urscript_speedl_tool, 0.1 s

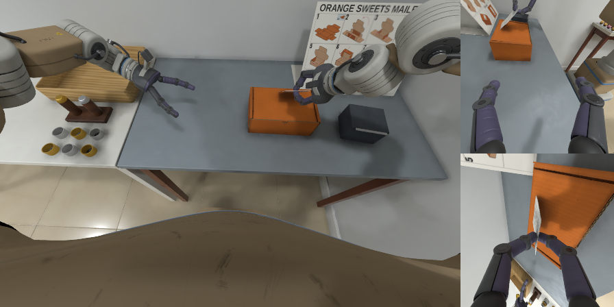R 209 378 408, -19 76 63, 6 64 -76, 0, tips 0 -7 145, 0 5 146. L -152 399 395, 86 44 -26, -19 -20 -96, 126, tips 0 74 146, 0 -74 147. Base. Head 3 63. Camera 1339, 0 89 45, 100 0 0

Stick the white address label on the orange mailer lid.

speedl(in_tool([0.000, 0.075, 0.049, -0.71, -0.10, 0.20]), a=5) # right
rq_move(254) # right
set_thumb([0.000, 0.000, 0.000]) # right
set_index([0.000, 0.000, 0.000]) # right
speedl(in_tool([0.000, 0.000, 0.000, 0.00, 0.00, 0.00]), a=5) # left
rq_move(0) # left
set_thumb([0.000, 0.000, 0.000]) # left
set_index([0.000, 0.000, 0.000]) # left
set_base([0.000, 0.000, 0.00])
set_head([0.00, 0.00])
